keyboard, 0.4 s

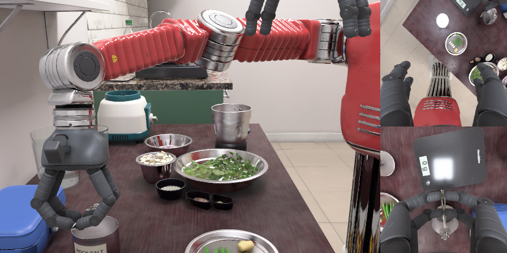R -171 292 506, 1 98 -21, -100 1 2, 4, tips 18 -11 131, 18 9 130, -18 9 130, -18 -9 130. L 153 7 531, 0 100 0, -69 0 72, 126, tips 18 74 147, 18 -74 147, -18 -74 147, -18 74 147. Camera 406, 0 26 96, 100 1 0

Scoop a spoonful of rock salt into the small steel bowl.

R> r7 s1 x4
